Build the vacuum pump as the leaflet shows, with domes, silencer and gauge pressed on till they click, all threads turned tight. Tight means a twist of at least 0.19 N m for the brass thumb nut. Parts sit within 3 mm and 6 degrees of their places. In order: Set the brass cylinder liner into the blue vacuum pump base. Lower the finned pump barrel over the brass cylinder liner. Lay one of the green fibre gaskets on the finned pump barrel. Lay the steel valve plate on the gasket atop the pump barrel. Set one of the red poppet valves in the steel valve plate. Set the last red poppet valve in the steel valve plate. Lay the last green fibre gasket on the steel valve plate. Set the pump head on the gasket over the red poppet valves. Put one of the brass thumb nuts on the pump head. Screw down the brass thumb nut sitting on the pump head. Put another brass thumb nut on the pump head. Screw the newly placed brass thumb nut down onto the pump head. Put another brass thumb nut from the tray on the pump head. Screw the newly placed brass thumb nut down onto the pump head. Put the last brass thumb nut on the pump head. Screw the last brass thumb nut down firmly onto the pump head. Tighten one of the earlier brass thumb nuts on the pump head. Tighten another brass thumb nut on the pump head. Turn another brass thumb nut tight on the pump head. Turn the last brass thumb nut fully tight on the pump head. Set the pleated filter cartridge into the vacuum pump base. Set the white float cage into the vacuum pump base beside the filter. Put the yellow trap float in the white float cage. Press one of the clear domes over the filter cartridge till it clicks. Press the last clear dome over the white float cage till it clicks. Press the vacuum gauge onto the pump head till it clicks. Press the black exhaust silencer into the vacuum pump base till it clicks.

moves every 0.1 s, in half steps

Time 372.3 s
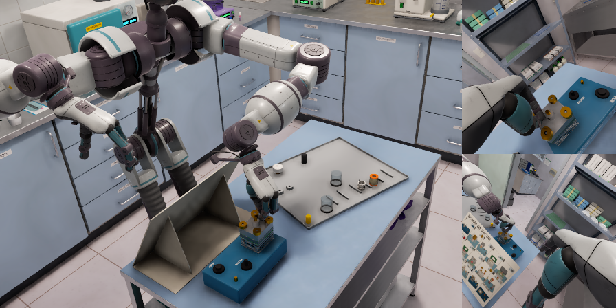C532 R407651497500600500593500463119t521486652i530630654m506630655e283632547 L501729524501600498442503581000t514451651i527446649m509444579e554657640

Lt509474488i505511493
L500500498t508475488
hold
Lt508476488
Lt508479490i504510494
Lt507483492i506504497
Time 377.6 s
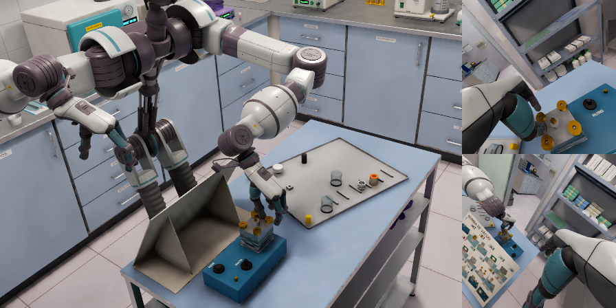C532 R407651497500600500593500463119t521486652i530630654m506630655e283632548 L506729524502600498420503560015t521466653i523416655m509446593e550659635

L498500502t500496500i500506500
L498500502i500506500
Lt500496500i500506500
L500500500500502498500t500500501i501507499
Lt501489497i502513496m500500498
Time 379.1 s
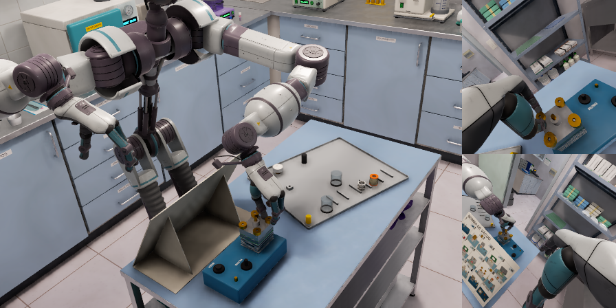C532 R407651497500600500593500463119t521486652i530630654m506630655e283632548 L505729524502600498431503572005t522461653i524425655m509446581e553658638

L500500500500516500500
L498500500500516500500m500499498e507490509
L498500500500516500500
L500500500500514500500
L500500500500514502500
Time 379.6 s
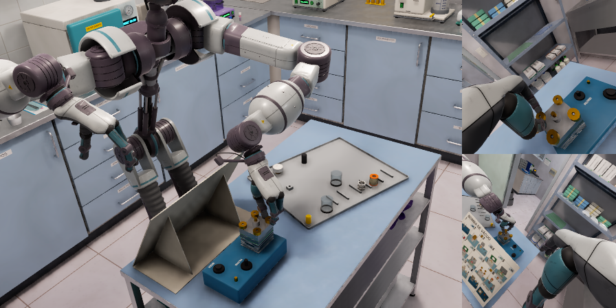C532 R407651497500600500593500463119t521486652i530630654m506630655e283632548 L505729524502600498441503581006t522461653i524425655m509445579e555656641

L500500500500516502500
L500500500500512500500
hold
hold
hold
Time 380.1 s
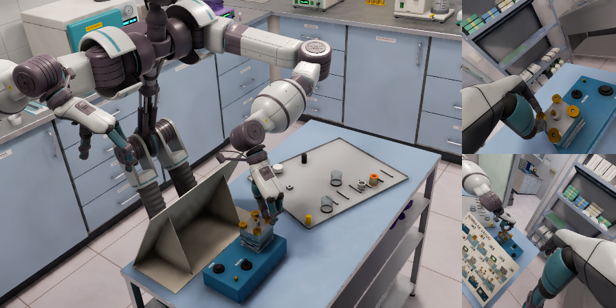C532 R407651497500600500593500463119t521486652i530630654m506630655e283632548 L505729524502600498447503585006t522461653i524425655m509445579e556656643

L498500500500502500500
L498500500500506500500
L500500500500512500500
L500500500500514500500
L500500500500514502500e507490511
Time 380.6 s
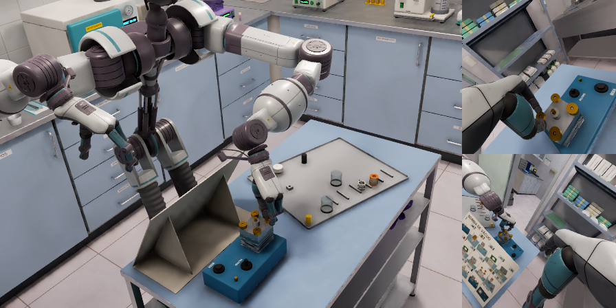C532 R407651497500600500593500463119t521486652i530630654m506630655e283632548 L505729524502600498454503589006t522461653i524424655m509445579e556655644

L500500500500514502500
L498500500500516500500
L498500500500516500500
L500500500500514500500
L500500500500514500500
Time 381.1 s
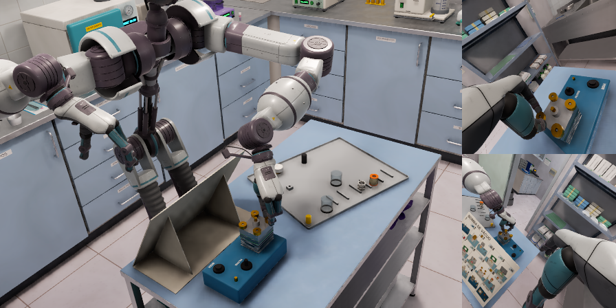C532 R407651497500600500593500463119t521486652i530630654m506630655e283632548 L505729524502600497466503594006t523461653i524425655m509445579e558654646

L500500500500512502500
L498500500500508502500
hold
hold
L498500500500502500500
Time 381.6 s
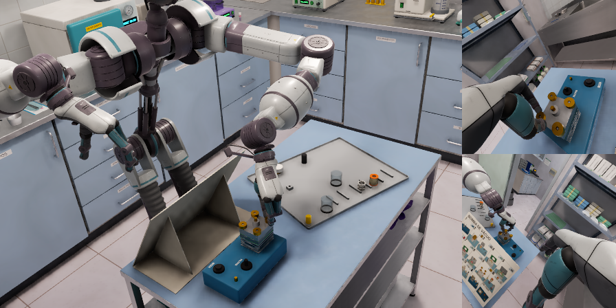C532 R407651497500600500593500463119t521486652i530630654m506630655e283632548 L505729524501600497471503596006t523461653i524425655m509445579e559653648

L498500500500506500500
L498500500500512500500
L498500500500514500500e504488504
L498500500500516500500
L498500500500516500500
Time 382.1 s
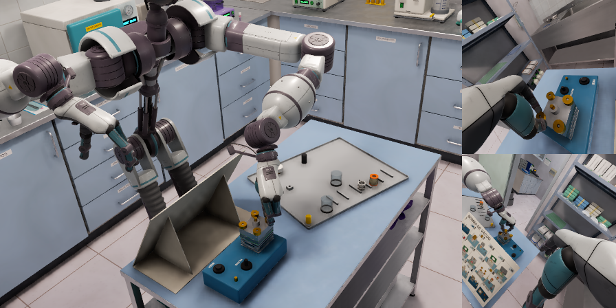C532 R407651497500600500593500463119t521486652i530630654m506630655e283632548 L506729524501600497482503598006t524461653i524425655m509445579e559651649

L498500500500514502500t501466487m500499500
L498500500500514502500
L498500500500516500500
L498500500500516500500t499466486
L498500500500514500500
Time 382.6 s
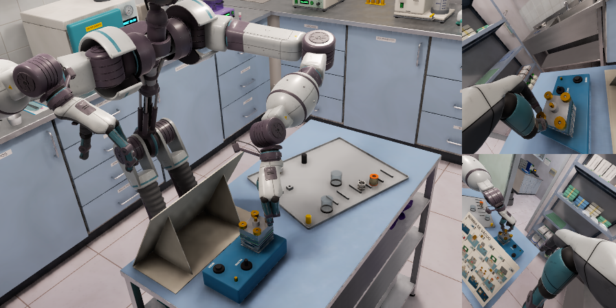C532 R407651497500600500593500463119t521486652i530630654m506630655e283632548 L506729524501600497493503600006t525461653i524425655m509444579e560650650

hold
hold
Lt498474491i505527490
Lt499491498i502509498
Lt500501500i500499500
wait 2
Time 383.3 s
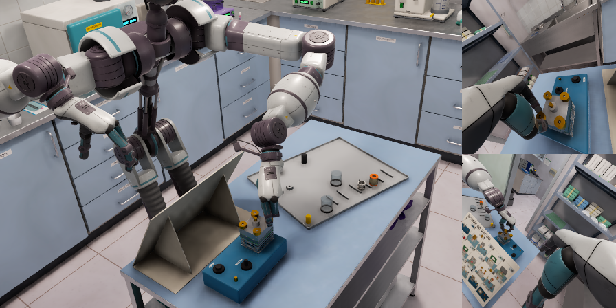C532 R407651497500600500593500463119t521486652i530630654m506630655e283632548 L505729524501600497497503600010t525463653i523422655m509444579e560650650

Lt500501500i500500499
Lt500502500i500498500
L500496500t499505500i499495500m500502503
L500478500t497504500i499495500m500501504e502480500
L498456500500504500500t497502500i499497500m500500507e504466502
L494448506500514500500m500502506e506460506
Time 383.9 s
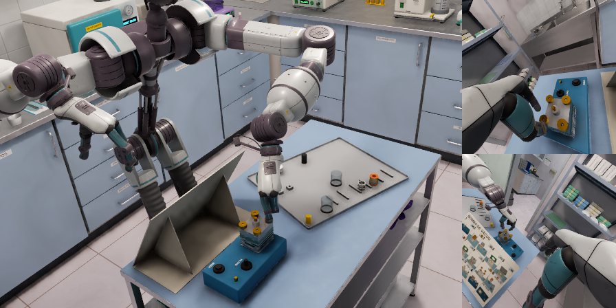C532 R407651497501600500593500463119t521486652i530630654m506630655e283632548 L505723524501600497499503600016t522468653i523417655m509445584e561646650

L485454511500524500500m500501508
L483472513502532500500i500501500m500500506
L481488513502536502500
L481500515502536502500m500500503
L481500515500536500500m500500502e502490504
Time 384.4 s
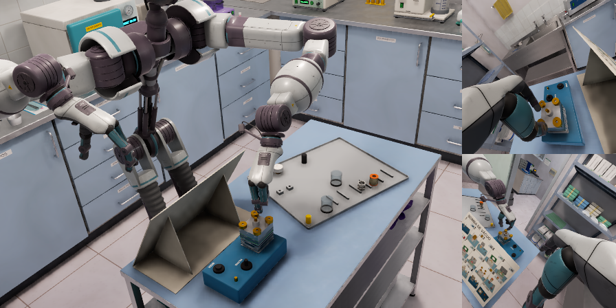C532 R407651497500600500593500463119t521486652i530630654m506630655e283632548 L500718528500600497530502595015t522467653i523417655m509446592e562640652

L481498515500536500500e502492502
L481500515500536502500e500502502
L481508515500536502500
L485510511500532502500
L489528509502522500500
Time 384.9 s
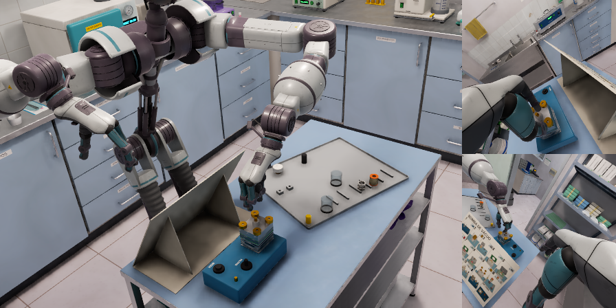C532 R407651497500600500593500463119t521486652i530630654m506630655e283632548 L495719531499600497556503583015t522467653i523417655m509446593e562642653

L496532504502510500500
L498524502
L500508500
hold
hold
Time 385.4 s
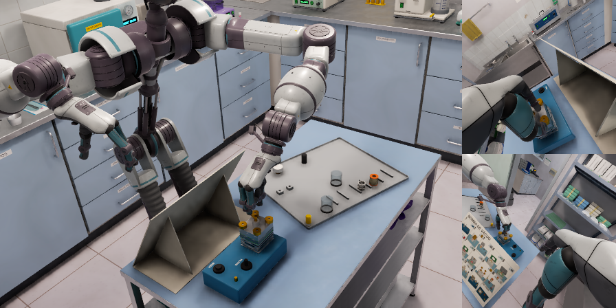C532 R407651497501600500593500463119t521486652i530630654m506630655e283632548 L495723531498600498560503580015t522467653i523417655m509446593e561645652

L500514500
L500526500500502500500e500510498
L498528500e500512498
L500518498e498510500
L500510500e498504500
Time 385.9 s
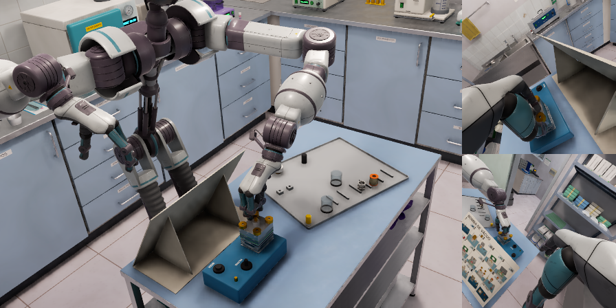C532 R407651497501600500593500463119t521486652i530630654m506630655e283632548 L495729531498600498560503580015t522467653i523417655m509446593e561648652

hold
hold
hold
hold
hold
Lt499497500i500504500
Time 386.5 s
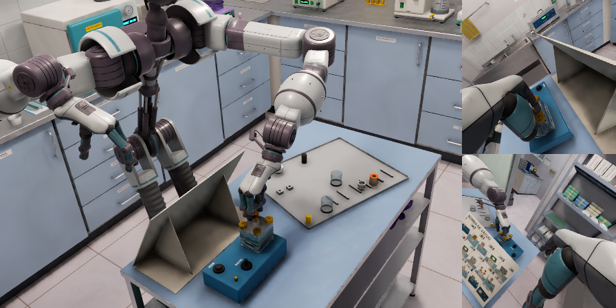C532 R407651497500600500593500463119t521486652i530630654m506630655e283632548 L495729532498600498560503580015t522467653i523417655m509446593e561648651

L500500498498500502500t500495500i501506500
L502500498t500495500
Lt500499500i501506500
Lt500501500i501505500
Lt500493498i501507498
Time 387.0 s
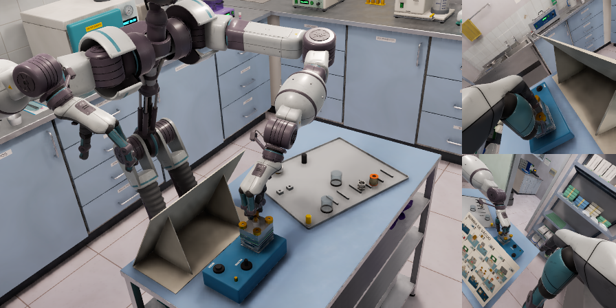C532 R407651497500600500593500463119t521486652i530630654m506630655e283632548 L495729531498600497560504580010t522465653i524424656m509446593e561648652

L500500500500502500500t502480494i503518493m500500497
L500500500t503468489i505528488m500501496
L500500500500502500500t503467487i505530486
L500500500500504500500t503467488i504531487m500500496
L496500502500508500500i501531486m500500496
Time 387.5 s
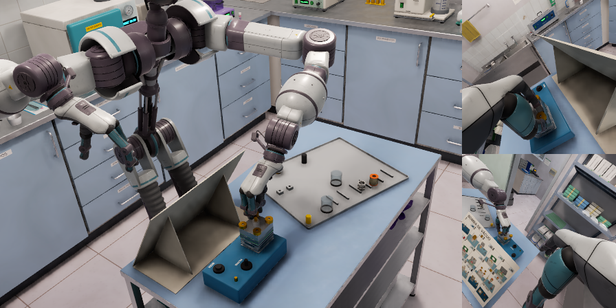C532 R407651497500600500593500463119t521486652i530630654m506630655e283632548 L495729531498600497562504578006t523462653i527425655m509446588e561649652

L496500502500512500500i502531486m500500496
L498500500500516500500m500500496
L498500500500518500500
L498500500500516500500m500500496
L498500500500516500500
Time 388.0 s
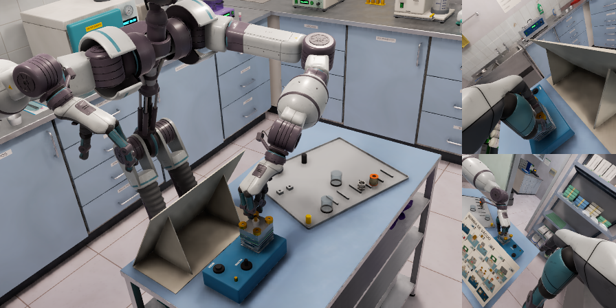C532 R407651497500600500593500463119t521486652i530630654m506630655e283632548 L495729531497600497572504569006t524462653i524425655m509446582e560652651

L498500500502516500500m500499497
L498500500502516500500e495506490
L498500500500514500500
L498500502500510500500t499467487m500499499
L498500502500506500500
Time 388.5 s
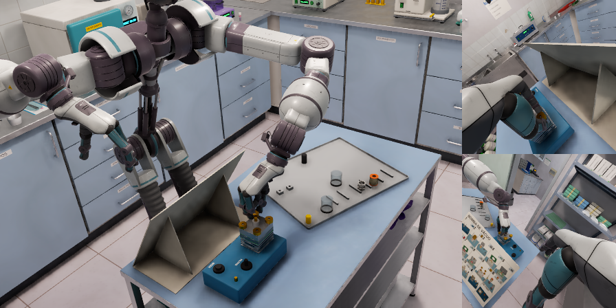C532 R407651497500600500593500463119t521486652i530630654m506630655e283632548 L495729531497600498579504561007t526462653i524425655m509445579e559654649

L498500502500506500500
L498500502500506500500
L498500502500506500500t497468488
L498500502500510500500
L498500502500514500500
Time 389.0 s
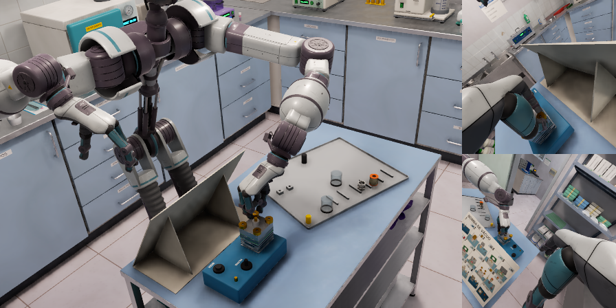C532 R407651497500600500593500463119t521486652i530630654m506630655e283632548 L495729531497600497582504557007t526462653i524425655m509444579e559656648

L498500502500516500500
L498500502500516500500
L500500500500516500500t495468488i506532486
L500500500500500500500
hold
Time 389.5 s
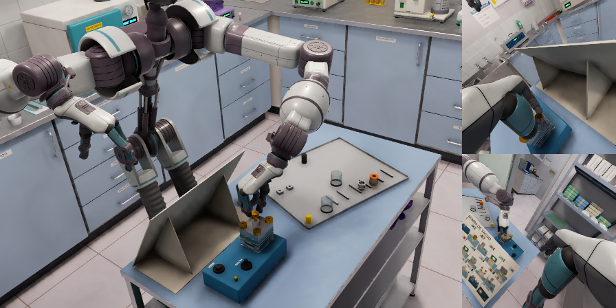C532 R407651497501600500593500463119t521486652i530630654m506630655e283632548 L494729533497600498586504551005t522461653i525427654m509444579e558658647

hold
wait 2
Lt501468488i505529487
L500502498500500500500
hold
L502500496
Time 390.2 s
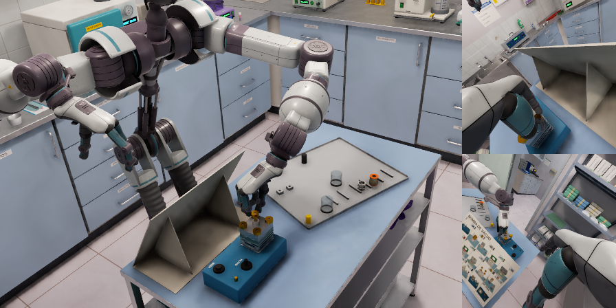C532 R407651497500600500593500463119t521486652i530630654m506630655e283632548 L494729533497600498586504551004t522461653i524429654m509444579e558658648

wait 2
L505500492t500484495i503514495
L507498488498498500500t500499500i500501500
Lt500501500i500499500
L507500492498496500500
L504500494500496498500t498500499i499500499
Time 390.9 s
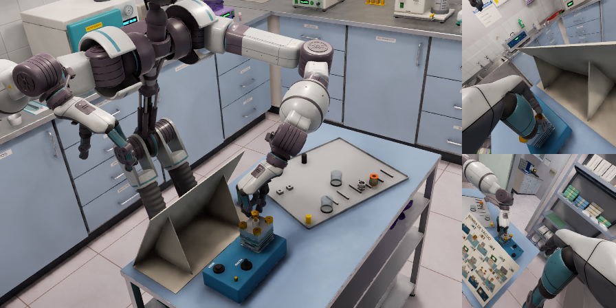C532 R407651497501600500593500463119t521486652i530630654m506630655e283632548 L494729532497600498585504552008t524464653i524426654m509444579e558658648

L504500496500496498500i500500499
L504500496500494500500t497503499i499496499m500500501
Lt497503499i499493500m500499504
L502496498500494500500t497503500i499492501m500501505
L502494498m500501509
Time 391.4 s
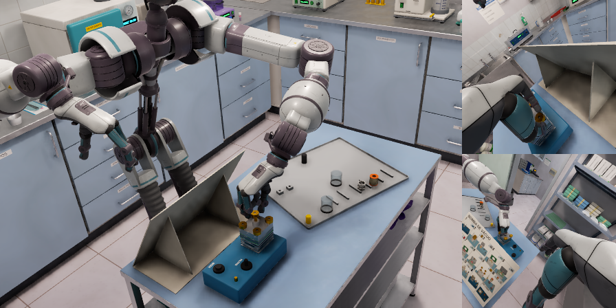C532 R407651497500600500593500463119t521486652i530630654m506630655e283632548 L494729532497600498583504556015t521467652i523419654m509444582e558657648

L500498500t500500501i500498501m500500506
Lm499498505
L500504500i500501500m499500503
Lm500500503
hold
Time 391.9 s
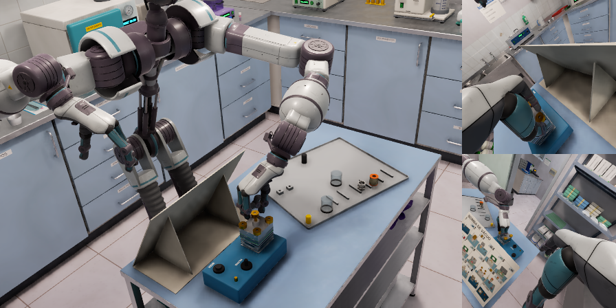C532 R407651497500600500593500463119t521486652i530630654m506630655e283632548 L495729532497600498583504556016t521467653i523417655m508445590e558657649

Lm500500502
hold
Lm500501501
L498500500m500501501
hold
hold
L500498500
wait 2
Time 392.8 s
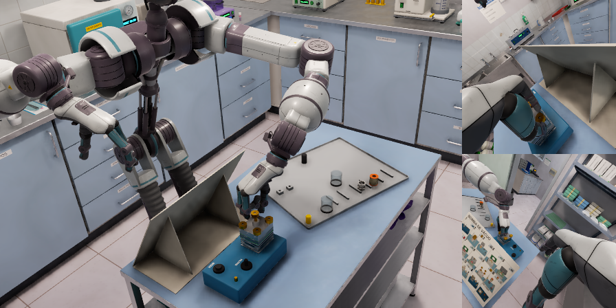C532 R407651497500600500593500463119t521486652i530630654m506630655e283632548 L494729532497600498583504556015t521467653i523417655m509446593e558657648

Lt500496500i500503500
L502500498t500495500i500505500
Lt500495500
Lt500501500i500505500
Li501505500
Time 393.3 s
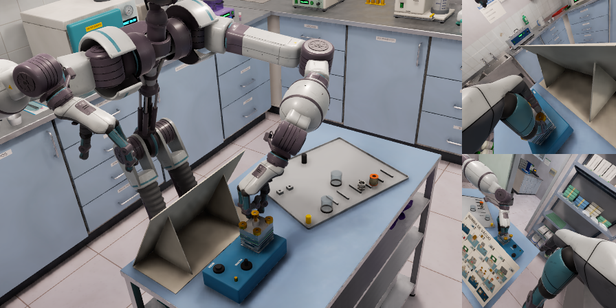C532 R407651497500600500593500463119t521486652i530630654m506630655e283632548 L495729531497600498583504556011t521466654i523422655m509446593e558657648

Lt500498500i500501500
L502502500500502498500t501484496i502511496m500500498
L502502500t503471491i504522491m500501496
L500500500500502500500t504464487i506531487
L500500498500504500500t503466487m500500496
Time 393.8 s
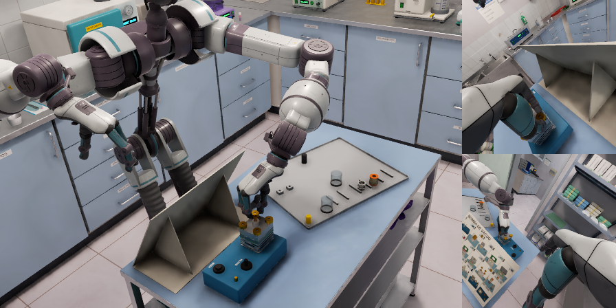C532 R407651497500600500593500463119t521486652i530630654m506630655e283632548 L495729532498600498584503555007t521462653i524424654m509447589e558657648

L500500498500506500500m500500496
L500500498500510500500m500500496
L500500498500514500500t504467487m500500496
L500500498500516500500e493502487
L500500496500516500500m500500496
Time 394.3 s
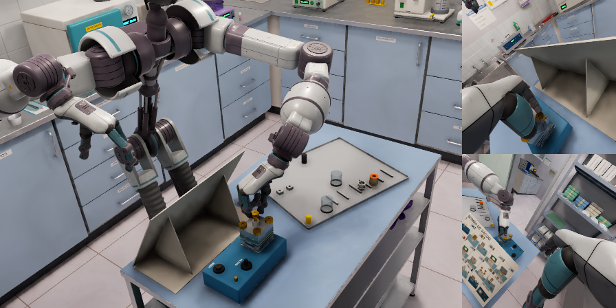C532 R407651497500600500593500463119t521486652i530630654m506630655e283632548 L495729532497600498589503545006t522462653i524424654m509446584e557658646

L498500496500514500500
L498500498500514500500m500500497
L498500498500516500500m500499498
L498500498500516500500
L498500498500514500500i506530487m500498498
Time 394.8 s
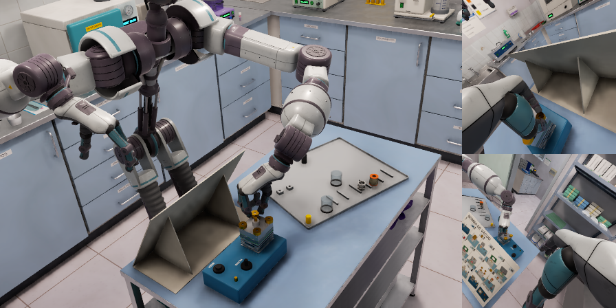C532 R407651497500600500593500463119t521486652i530630654m506630655e283632548 L495729531497600498595503532006t524461653i524424654m509445580e555660643

L498500498500514500500
L498500498500516500500
L498500500500516500500
L498500500500516500500e493494483
L498500500502516500500t500469488
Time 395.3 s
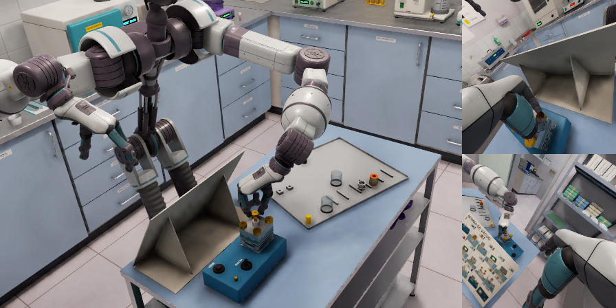C532 R407651497500600500593500463119t521486652i530630654m506630655e283632548 L495729531497600499598504519006t525461653i524424654m509444578e553661640

L498500500502516500500
L498500500500516498500
L498500500500516498500
L498500500500512500500
L498500500500508500500t497469488i506531487
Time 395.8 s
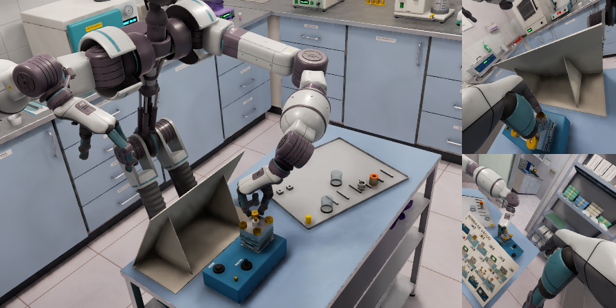C532 R407651497500600500593500463119t521486652i530630654m506630655e283632548 L495729531497600499600503507006t526461653i524424654m509444578e551661636

L498500500500508500500
L498500500500508500500
L498500500500506500500
L498500500500506500500
hold
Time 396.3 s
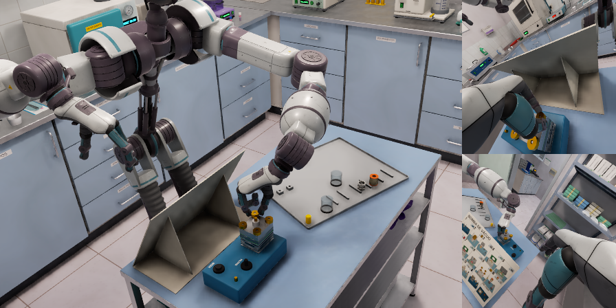C532 R407651497500600500593500463119t521486652i530630654m506630655e283632548 L495729531497600499600503502006t526461653i524425654m509444578e550661635

hold
L498500500500502500500t495469488
L498500500500508500500
L498500498500512500500
L498500498500514500500
L498500500500514498500
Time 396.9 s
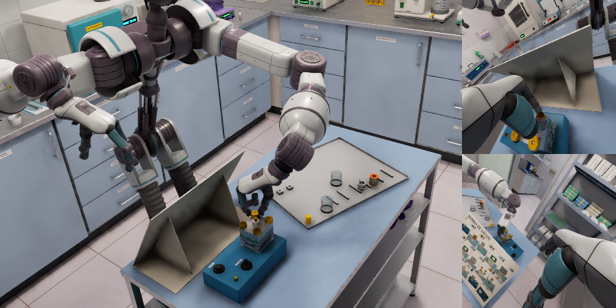C532 R407651497500600500593500463119t521486652i530630654m506630655e283632548 L495729531496600499600504495007t526461653i524424654m509444578e549662633

L500500500500498500500
hold
Lt493469488i506532486
hold
hold
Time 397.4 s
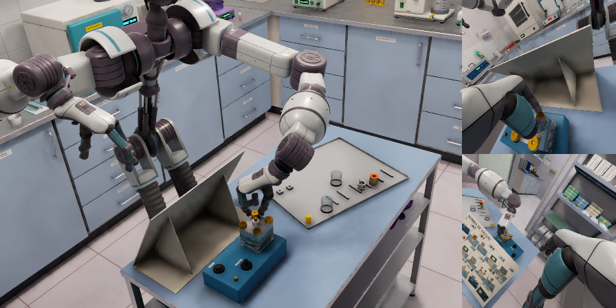C532 R407651497500600500593500463119t521486652i530630654m506630655e283632548 L495729531496600499600504497007t525461653i524424654m509444578e549662633

Lt495474490i505528488
Lt497489497i502512497
Lt500501500i500499500
hold
hold
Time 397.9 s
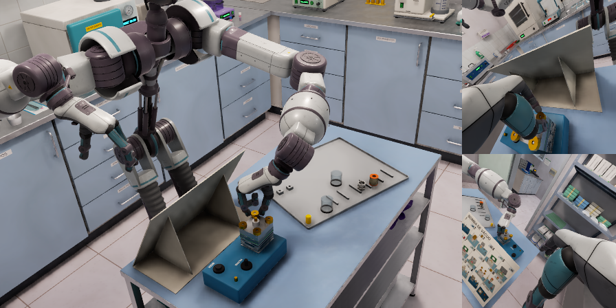C532 R407651497500600500593500463119t521486652i530630654m506630655e283632548 L495729531496600499600504497010t526464653i523422655m509444578e549662633

Lt499500500i500500499
Lt499501500i500498500
L500496500t498505500i499494500m500500502
L500478500t497510499i499489500m500501506
L506458504500498500500t497510500m500500507
L529456520500488500500t497505500m500500507e526472532
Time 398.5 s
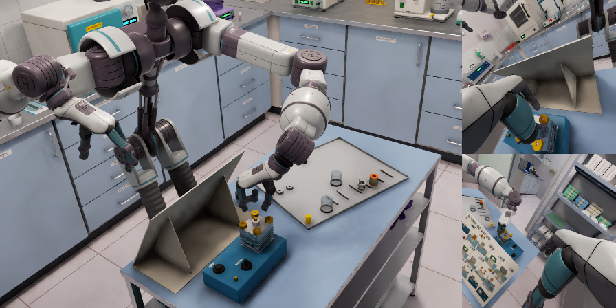C532 R407651497501600500593500463119t521486652i530630654m506630655e283632548 L495724532497600499600503497023t523472653i522412654m509445584e550660634

L556468538502478500500m500500507e542474563
L577492551502470500500m500501506e548490584
L584514556502464500500m500501505e546504595
L588524556500464500500m500500502e541506601
L586522556500464500500m500500502e535502599
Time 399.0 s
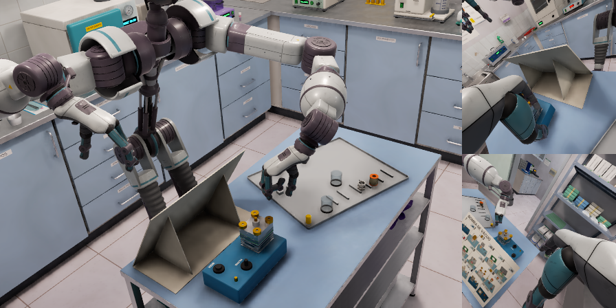C532 R407651497501600500593500463119t521486652i530630654m506630655e283632548 L517724546497600499596503528025t521473653i522411654m509445592e561657656

L584526558502464500500e529504596
L584524556502464500500e524502594
L586524556500464500500e520500592
L586524556500464498500e516500591
L586524556500464498500e512500587
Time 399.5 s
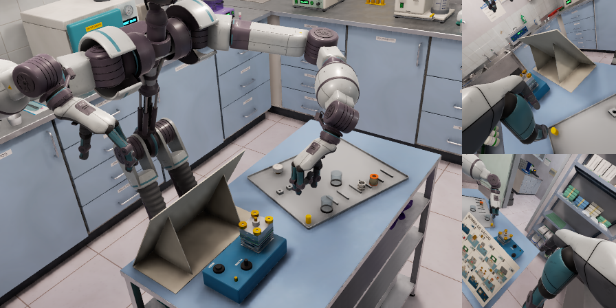C532 R407651497501600500593500463119t521486652i530630654m506630655e283632548 L540731561498600500581502559025t521473653i522411654m509445593e568658681

L584524556500464500500e508498583
L584524556500464500500
L586524558502464498500
L586524558502464498500e499496572
L584524556500464498500e497492568
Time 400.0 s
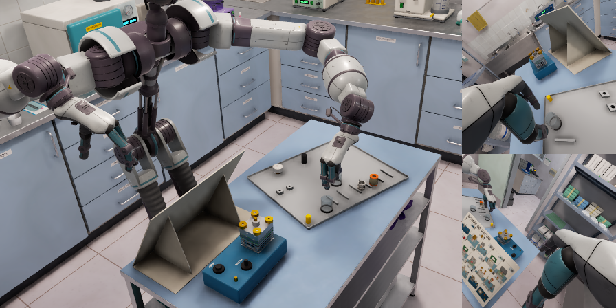C532 R407651497501600500593500463119t521486652i530630654m506630655e283632548 L563737577498600500556501583025t521473653i522411654m509445593e569657703

L584524556500464498500e496494564
L584524556500464498500e494498560
L586524556500464498500e494496556
L586524556500464498500e492496552
L584524556500464498500e493498548
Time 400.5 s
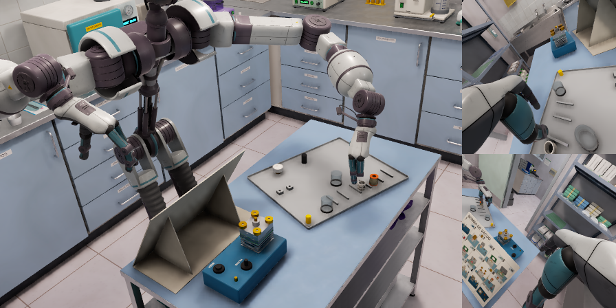C532 R407651497501600500593500463119t521486652i530630654m506630655e283632548 L584743590499600500529500596025t521473653i522411654m509445593e567656718

L584522556500464498500e491496543
L580524556500466498500e494496534
L575520549500468498500
L556522538500476498500
L537516523500486498500
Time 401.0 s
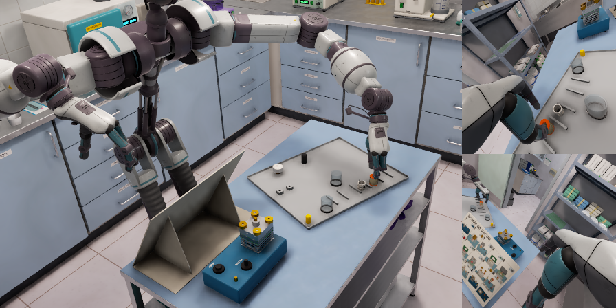C532 R407651497501600500593500463119t521486652i530630654m506630655e283632548 L606749605500600500498500600025t521473653i522411654m509445593e565656727

L519510509500492498500
hold
hold
hold
L496512506
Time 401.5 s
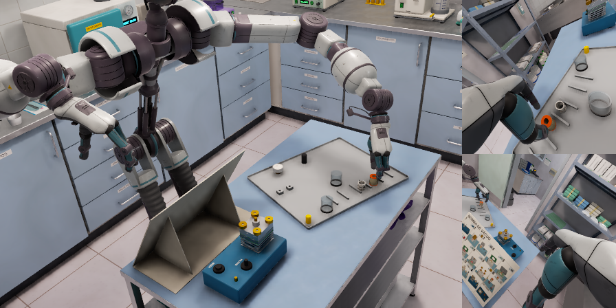C532 R407651497501600500593500463119t521486652i530630654m506630655e283632548 L607750605500600500496500600025t521473653i522411654m509445593e565656728

L493524510
L495528508
L498520504498498500500
L498518502
L500518500500500500500
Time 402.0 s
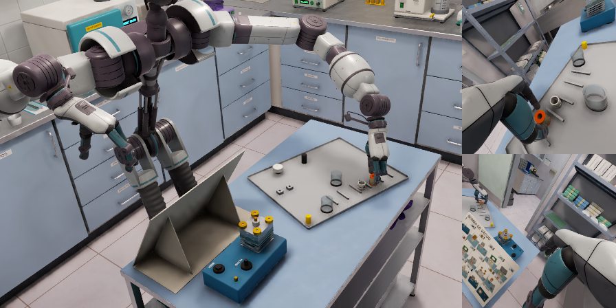C532 R407651497500600500593500463119t521486652i530630654m506630655e283632548 L606757607500600500495500600025t521473653i522411654m509445593e564659729

L500510498
hold
L500500500
hold
Lt500499500
Lt500495500i500504500
hold
